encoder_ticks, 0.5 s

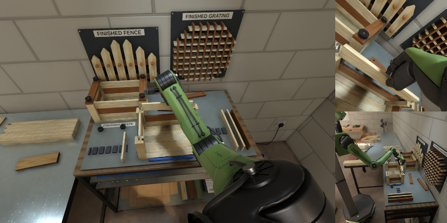R joints 30 23 90 -91 21, 588 -379 1054, -10 -11 -99, 86 -51 -2, 5, tips 15 37 124, 24 57 125, 6 57 125, -10 43 56. Torso joints 848. Base. Head -35 47. Camera 115 -46 1603, 56 -39 -73, -58 -82 0
2385,2315,3074,1013,2289,5,15,37,124,24,57,125,6,57,125,-10,43,56,848,0,0,2048,1648,2582

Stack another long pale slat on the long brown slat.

2381,2313,3068,1023,2291,0,15,48,121,23,51,123,6,51,122,-10,43,56,848,0,0,2048,1649,2582
